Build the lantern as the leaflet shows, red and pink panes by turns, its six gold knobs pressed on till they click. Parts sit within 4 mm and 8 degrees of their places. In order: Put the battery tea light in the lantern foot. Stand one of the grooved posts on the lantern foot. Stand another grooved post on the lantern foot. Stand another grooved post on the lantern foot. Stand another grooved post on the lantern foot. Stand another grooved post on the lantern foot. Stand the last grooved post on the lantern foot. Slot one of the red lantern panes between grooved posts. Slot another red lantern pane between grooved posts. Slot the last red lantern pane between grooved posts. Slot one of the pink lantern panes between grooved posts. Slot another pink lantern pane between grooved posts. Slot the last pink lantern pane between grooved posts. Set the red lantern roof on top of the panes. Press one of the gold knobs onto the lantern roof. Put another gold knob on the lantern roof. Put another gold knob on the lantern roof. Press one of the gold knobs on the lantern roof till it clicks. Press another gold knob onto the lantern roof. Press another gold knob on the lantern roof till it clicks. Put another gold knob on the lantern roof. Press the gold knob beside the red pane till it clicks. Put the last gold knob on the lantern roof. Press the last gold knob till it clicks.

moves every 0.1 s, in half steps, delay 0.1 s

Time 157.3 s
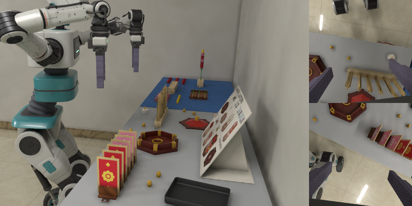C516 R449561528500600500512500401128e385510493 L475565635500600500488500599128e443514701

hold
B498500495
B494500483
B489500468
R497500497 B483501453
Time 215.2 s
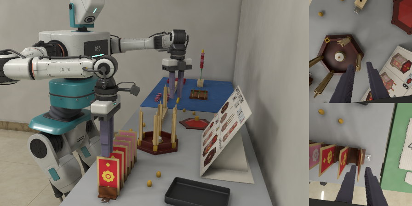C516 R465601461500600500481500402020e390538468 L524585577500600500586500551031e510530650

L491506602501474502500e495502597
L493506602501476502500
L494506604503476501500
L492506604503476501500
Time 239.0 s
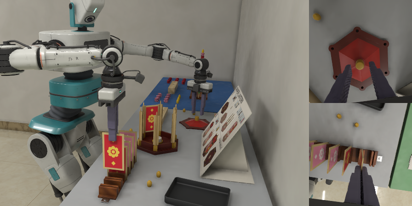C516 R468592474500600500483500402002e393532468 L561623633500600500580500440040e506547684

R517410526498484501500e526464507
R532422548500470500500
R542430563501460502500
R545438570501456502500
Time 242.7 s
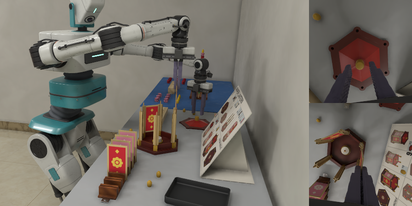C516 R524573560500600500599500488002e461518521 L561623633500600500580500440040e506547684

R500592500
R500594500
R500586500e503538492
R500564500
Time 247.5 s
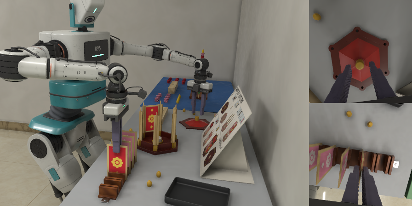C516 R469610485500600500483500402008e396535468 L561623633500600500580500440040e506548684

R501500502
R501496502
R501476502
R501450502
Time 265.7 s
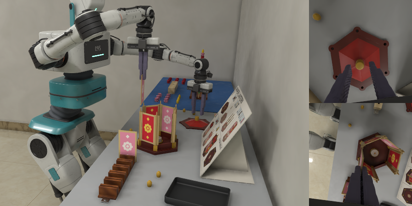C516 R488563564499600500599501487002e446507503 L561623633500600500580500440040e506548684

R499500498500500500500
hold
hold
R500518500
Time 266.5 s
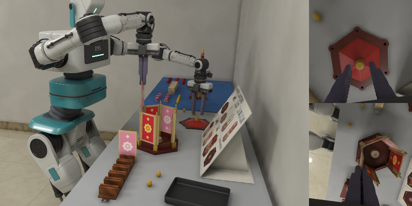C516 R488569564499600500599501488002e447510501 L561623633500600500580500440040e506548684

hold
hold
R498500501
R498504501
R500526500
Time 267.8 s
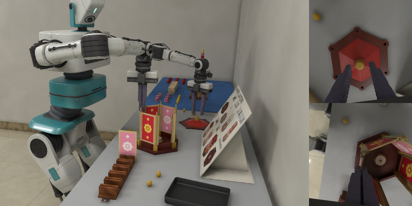C516 R488599564500600500599500488002e450524499 L561623633500600500580500440040e506547684

hold
hold
hold
hold
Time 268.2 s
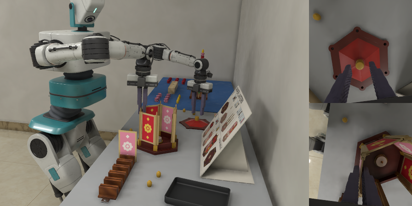C516 R487602564499600500599501488008e451526499 L561623633500600500580500440040e506547684

R500496500500502500500
R499472498500512500500
R500448494500526500504
R493438473500546500500e473460481
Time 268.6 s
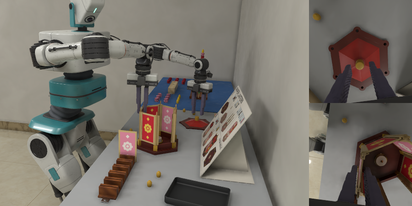C516 R487599564500600500599500484016e450524499 L561623633500600500580500440040e506547684

R488442449500562500500
R482458432500570500500
R479478425500572500500
R479504420500572500500
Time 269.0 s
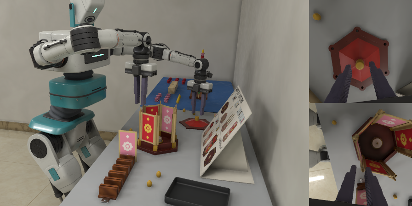C516 R485588554500600500583500445020e442518492 L561623633500600500580500440040e506548684

R480526422501572502500e446506457
R482536423499572503500
R482536423498572501500
R480538424500572500500
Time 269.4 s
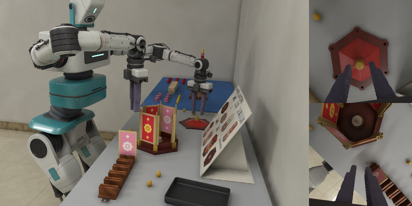C516 R481591537500600500542500409020e430519482 L561623633500600500580500440040e506547684

R479538426500568500500
R484532438498558501500
R488524453498546501500e465508484
R493512473500526500500e483502494
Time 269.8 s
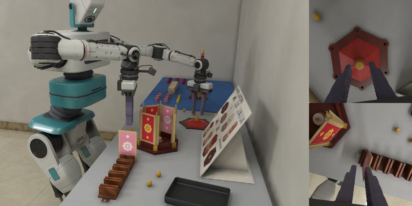C516 R476599521500600500493500400020e418524475 L561623633500600500580500440040e506547684

hold
R500500500
hold
hold
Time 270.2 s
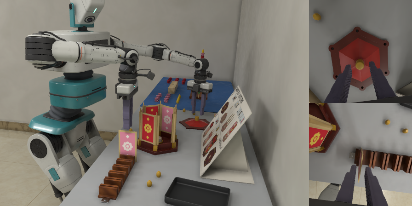C516 R476601518500600501481501402020e415524474 L561623633500600500580500440040e506547684

hold
R500520500498500501500
R500540500
R500542500
R500534500
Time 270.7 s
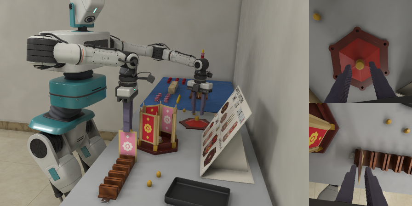C516 R476605518500600500481500402020e416526474 L561623633500600500580500440040e506547684

R500520500
hold
hold
R500500500500500500480
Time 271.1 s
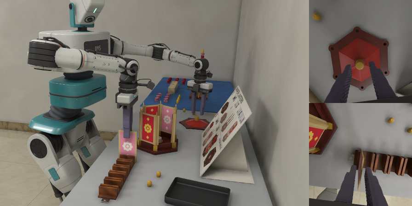C516 R476610518500600500481500402020e417528474 L561623633500600500580500440040e506547684

hold
hold
hold
R499494498
R499474498
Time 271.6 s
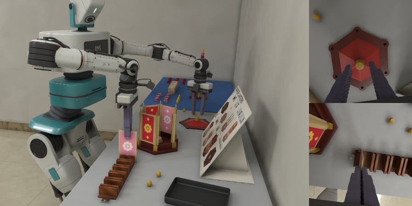C516 R476610518500600500482500402002e417528474 L561623633500600500580500440040e506547684

R502450499
R506436504500494500500e500468506
R512428508500486500500
R526422517500480500500
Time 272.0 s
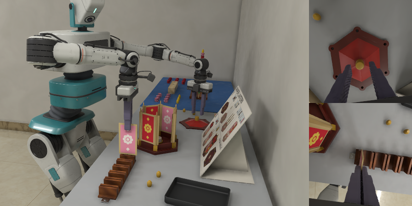C516 R476601518500600500483500401002e416524474 L561623633500600500580500440040e506547684

R537416528500478500500
R543414532498476501500
R543414532500474500500
R543414532500474500500e542458539
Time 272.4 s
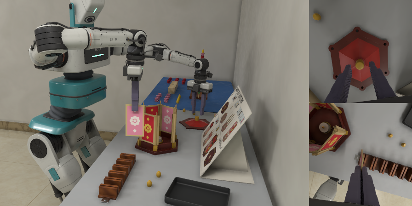C516 R483582523500600500500500400002e423517479 L561623633500600500580500440040e506547684

R545416532500476500500e541458544
R555428541500476500500e550466551
R566448547500474500500e560476560
R575478554499474498500e565490565
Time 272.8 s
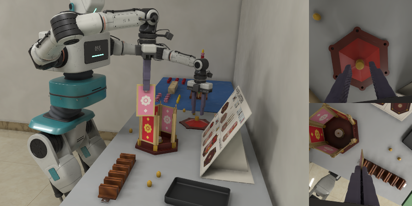C516 R492566530499600500516500401002e433508489 L561623633500600500580500440040e506547684

R577502558499476498500e566502568
R567510549499480498500e554508560
R553510535501486497500e537508545
R529506519501492497500
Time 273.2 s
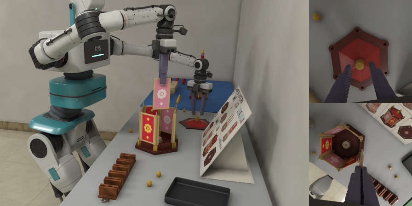C516 R508562542499600500535500406002e447508504 L561623633500600500580500440040e506547684

hold
R502502499
hold
R500504500 L500504500
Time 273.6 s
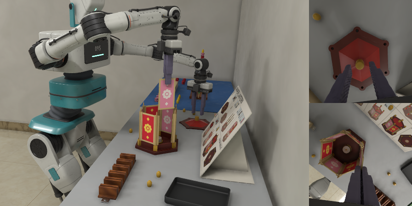C516 R513563545500600500540500408002e450508507 L561623633500600500580500440040e506547684

R500518500 L498520501
R499534498 L496536501
R499536498 L498540501
R499526498 L500532500
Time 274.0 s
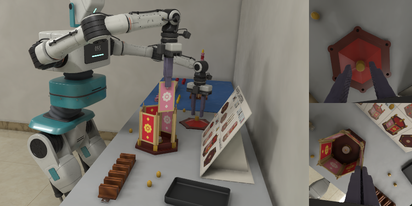C516 R513567545500600500540500408002e450510506 L561627633500600500580500440040e506549684

R500514500 L500518500
hold
hold
L500500500500500500460
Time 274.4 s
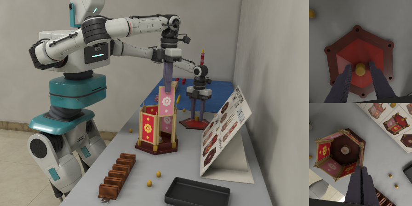C516 R513571545500600500540500408002e450512505 L560632633500600500580500440040e506551683

hold
hold
hold
hold
hold
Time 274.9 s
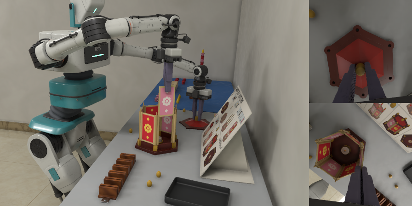C516 R513571545500600500540500408002e450512505 L560632633500600500580500440021e506551683

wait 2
R500528500
R500556500
R499580498e503532486
R500592500e504536488
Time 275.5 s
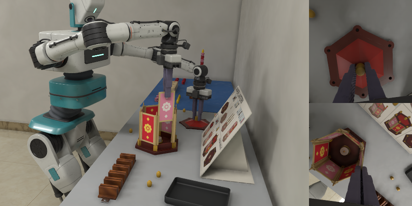C516 R513579545500600500540500408002e451515504 L560632633500600500580500440021e506551683

R500594500e504540490
R500586500e506538493
R500564500
R498542501500500500514
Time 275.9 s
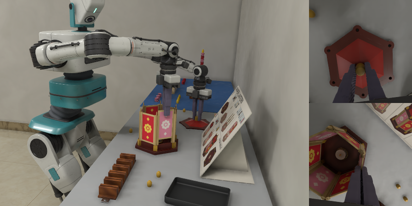C516 R513598545499600500540500408002e452523502 L561632633500600500580500440021e506551683

R499520498
R500508500
hold
R500496500 L500496500
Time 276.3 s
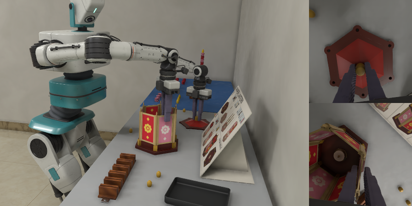C516 R513602545499600500540500408016e453526502 L560632633500600500580500440021e506551683

R501472497 L500474500
R504450488500500500516 L499448496500502500500
R512456454 L486434480500506500500
R522476420 L471430460500510500500
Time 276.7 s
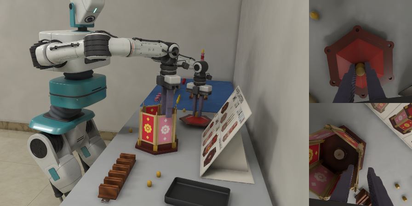C516 R514595543500600500540500408032e452524501 L560624632500600500579500439021e506549684

R520496404e479502474 L462428448502512499500
R508512402e475504469 L456428442501512502500
R491530407499500498500 L455426441499512503500
R477546415 L457426440500512500500
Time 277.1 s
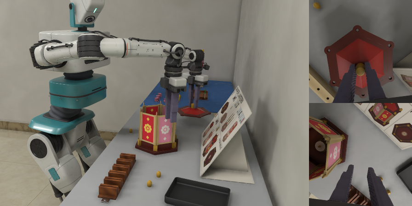C516 R517595522499600500540501408032e448524496 L551609621500600500574500432021e507544682

R470552419 L455428441500512500500
R467554423 L455428441501512502500
R465556423 L456428442501512502500e508460460
R467556423e461520468 L455428441500512500500
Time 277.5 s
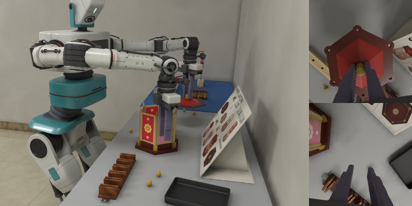C516 R510607505500600500540500408032e439530486 L541593608500600501567500426021e509538676

R467554423e466518473 L451438436498514501500
R466554421e466522475 L446452429498514501500
R464558422e463526476 L441476422500512500500
R468554425e468526480 L440492419500512500500
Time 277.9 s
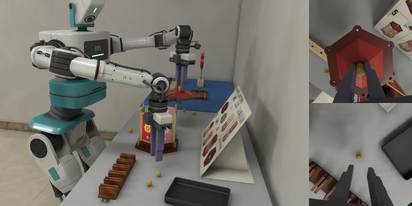C516 R503618490500600500540500408032e431535480 L532581596500600500560500420021e510530666

R476550445e480522488 L439504417501512502500
R486540465 L439506417498512501500
R493524483 L438508419498512501500
L438506421498512501500
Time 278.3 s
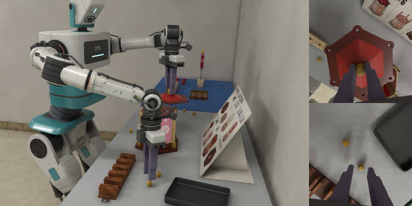C516 R498629477500600500540500408032e426540477 L518581577500600501553500415021e510529650

L447506433500510500500
L462504448500508500500
L480502471
hold
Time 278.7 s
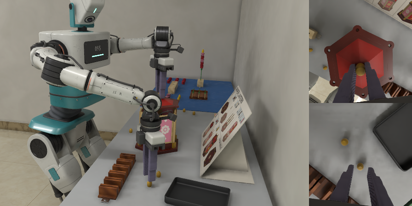C516 R498630476500600500540500408032e426540477 L507582563500600501546501411021e507529636

hold
hold
R501518502 L500510500
R501534502 L500520500
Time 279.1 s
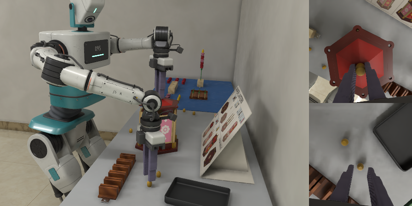C516 R498630476500600500540500408032e426540477 L506582562500600500546500411021e507529635

R503536501 L500524500
R502528499 L500522500
R500516500 L500520500
L500518500
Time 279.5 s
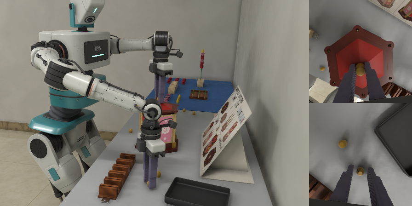C516 R498637477500600500540500408032e427544478 L506588562500600500546500411021e507532636

L500512500
hold
L501502502
R500500500500500500468
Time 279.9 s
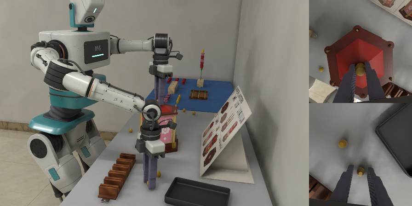C516 R498637477500600500540500408032e427544478 L506589562500600500546500411021e507533636

hold
hold
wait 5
L500502500500500500515
hold
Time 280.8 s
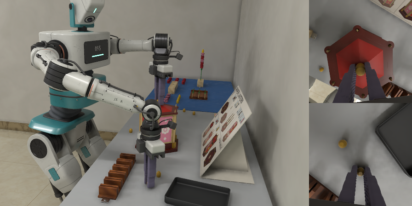C516 R498637477500600500540500408016e427544478 L506589562500600500546500411021e507533636

hold
L500502500
hold
hold
R500486500 L501484502
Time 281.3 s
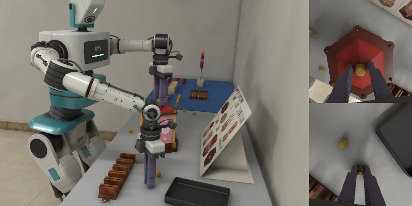C516 R498637477500600500540500408016e427544478 L506590562500600500546500411036e507533636

R500460500 L502458506
R498440518 L509452529500500500496e504472526
R493436548 L521470565e513480564
R488436574 L532488591
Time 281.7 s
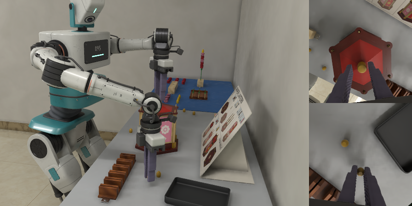C516 R498630478500600500540500408016e425541477 L507583564500600500546500411036e508530638

R486436585e497466499 L535494598
R485436588e503466503 L533500599
R486438589e509468507 L532506597
R486438589e513468510 L534516596
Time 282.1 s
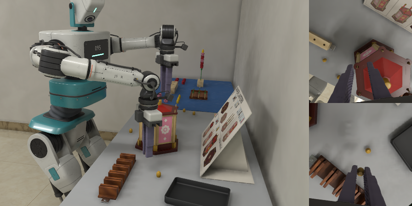C516 R495615496501600499540499408016e424533476 L514581585500600500546500411032e510530659

R486436589e516466513 L533528593
R486436589 L530538591
R486438589 L529542590
R486440589 L531544589
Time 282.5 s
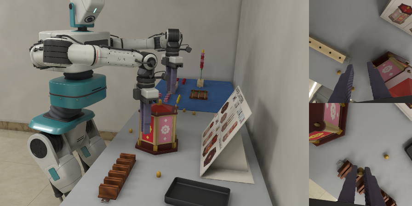C516 R493603513501600499540499408016e427526479 L520586603500600500546500411032e508534678

R487442591 L531544589
R486456596e538466536 L531544589
R484474601e542470541 L530544587
R485488597e542480541 L531544589
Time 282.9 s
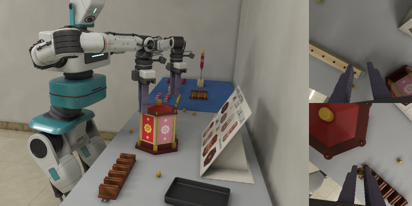C516 R489589535500600499540499408016e434519485 L528597625500600500546500411032e502539695

R488496582 L531544589
R492500555 L531544589
R496500523 L531544589
L530542587
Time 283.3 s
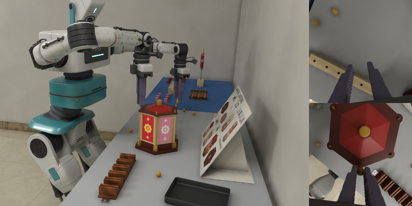C516 R487588552500600499540499408016e442515493 L534605642500600500545500411032e494542707

L530542587
L531544589
L531544589e477500522
L531542589e478500520
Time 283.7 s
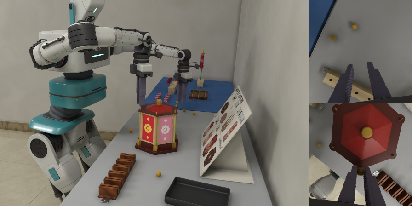C516 R486588553500600500540500408016e442516493 L541615661499600500545500411032e486544714

L528542588e483500516
L524544577
R500500500 L519540553
L510530530
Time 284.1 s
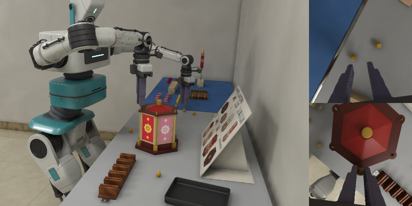C516 R486588553500600500540500408016e442516493 L548626682500600500546500411032e483544717

L504514511
hold
hold
hold
